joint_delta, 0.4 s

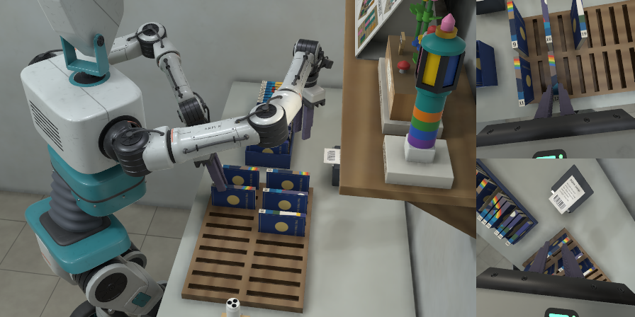R joints 102 37 -92 69 97 -97 41, 567 -266 221, 0 1 -100, -14 -99 -1, 32. L joints 99 -14 -103 95 82 -66 65, 326 -191 101, 19 -22 -96, -74 -67 1, 14. Torso joints 322. Base. Camera -421 -1214 1191, 49 62 -62, 78 -63 -1

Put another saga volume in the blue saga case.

R498522500474491492372500 L500500500501499500501486
